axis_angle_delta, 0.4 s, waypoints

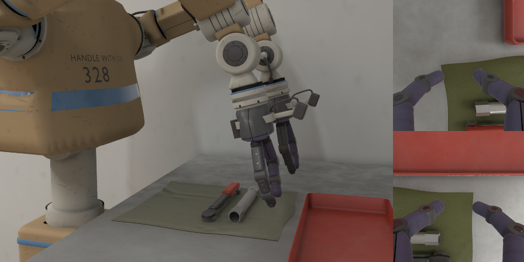R 455 -120 72, 26 -1 -97, -4 -100 0, 36, tips 0 -27 146, 0 26 147. L 463 121 71, 26 -1 -96, -4 -100 0, 36, tips 0 26 146, 0 -26 147. Base. Camera 559 -875 286, -30 94 -15, 95 30 0

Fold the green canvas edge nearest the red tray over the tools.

right position: -0.1 0.6 -5.3; gripper: 3.6; thumb: 0.0 0.0 0.0; index: 0.0 0.0 0.0
left position: -0.5 -0.2 -5.4; rotation: -0.18 0.41 0.90 0.1; gripper: 3.6; thumb: 0.0 -0.1 0.0; index: 0.0 0.0 0.0
base: 0.0 0.0 0.0
